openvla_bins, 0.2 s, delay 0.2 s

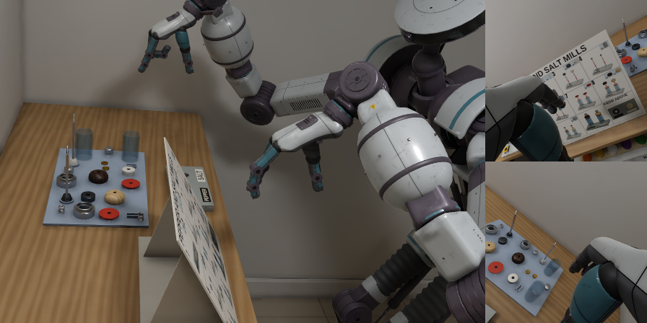R -222 -271 1768, -13 90 42, -94 2 -33, 83, tips 21 -14 152, 22 125 154, 8 55 93. L 90 49 1262, -13 90 42, 94 -2 33, 119, tips 22 14 152, 30 -130 154, 6 -130 154. Base. Camera 809, 13 -90 -42

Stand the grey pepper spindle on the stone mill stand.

110 146 104 121 133 131 148 128 133 128 128 123 128 128 128 128 128 128 128 128 128 128 255 128 128 128 128 128 128 128 128 128 128 128 128
